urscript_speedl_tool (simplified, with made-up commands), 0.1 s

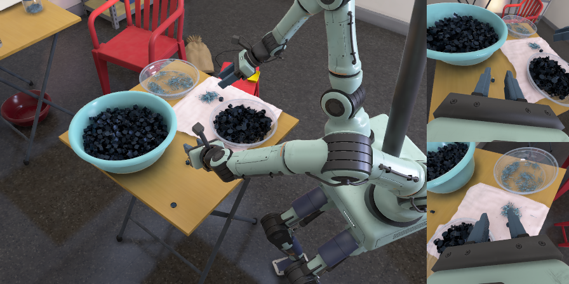R 33 862 1125, -74 67 0, 2 1 100, 42. L -59 854 796, -41 51 76, 88 0 47, 32. Camera 975, 0 72 69, 100 0 0

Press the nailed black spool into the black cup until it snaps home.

right: speedl(in_tool([-0.064, 0.050, 0.096, -0.06, -0.06, 0.07]), a=5)
right: rq_move(142)
left: speedl(in_tool([-0.058, -0.010, 0.125, -0.08, -0.03, 0.06]), a=5)
left: rq_move(169)
